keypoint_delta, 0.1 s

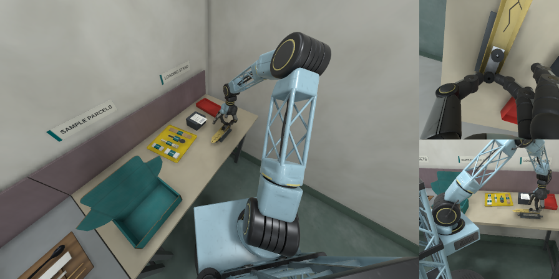R 134 737 775, 0 100 1, -94 0 35, 19, tips 0 -23 175, 30 96 176, 0 20 178, -30 95 176. Camera 819, 0 77 64, 100 0 0

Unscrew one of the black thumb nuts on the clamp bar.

R500499499487500515512500483t500508497i500500500m500485494r500500500
